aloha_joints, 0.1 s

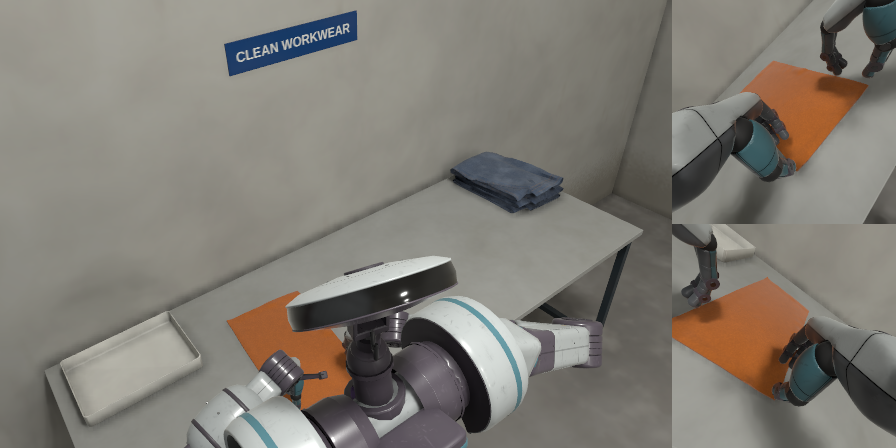R joints 6 61 -24 133 19 -65 52, 469 -287 879, 3 0 -100, 100 4 3, 39, tips 22 29 153, 30 88 155, 6 88 155. L joints 49 31 -70 124 21 -83 54, 473 -66 886, -7 0 -100, -91 42 6, 39, tips 21 -28 154, 30 -87 154, 6 -88 155. Torso joints 550. Base. Camera -426 368 2176, 68 -45 -58, -58 -81 -4
[0.853, 0.533, -1.226, 2.169, 0.362, -1.449, 0.946, 0.33, 0.021, -0.028, 0.154, 0.030, -0.087, 0.154, 0.006, -0.088, 0.155, 0.103, 1.061, -0.418, 2.324, 0.340, -1.129, 0.916, 0.32, 0.022, 0.029, 0.153, 0.030, 0.088, 0.155, 0.006, 0.088, 0.155, 0.550, 0.000, 0.000, 0.000]

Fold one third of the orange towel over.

[0.826, 0.501, -1.223, 2.170, 0.271, -1.537, 1.039, 0.33, 0.021, -0.028, 0.154, 0.030, -0.088, 0.155, 0.006, -0.088, 0.155, 0.108, 1.045, -0.416, 2.323, 0.336, -1.164, 0.934, 0.32, 0.022, 0.029, 0.153, 0.030, 0.088, 0.155, 0.006, 0.088, 0.155, 0.550, 0.000, 0.000, 0.000]
